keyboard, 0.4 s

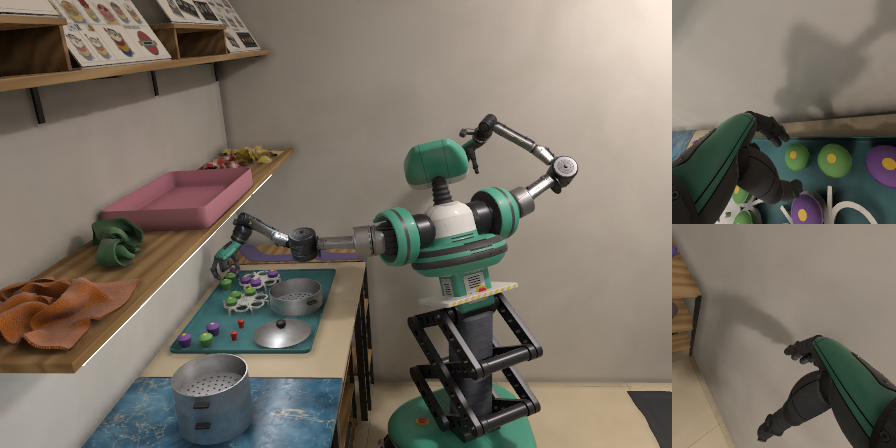R 501 541 2257, 0 100 1, -41 -1 91, 96, tips 15 -12 123, 21 106 124, 4 106 125, -13 107 122, -28 104 102. L -483 818 1987, 1 100 0, 90 -1 44, 56, tips 14 -11 125, 23 -82 126, 7 -82 125, -10 -40 64, -22 -39 59. Base. Camera 885, -2 31 95, 100 8 0

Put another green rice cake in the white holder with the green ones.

L> a7 s1 e1 ring 0 0 1
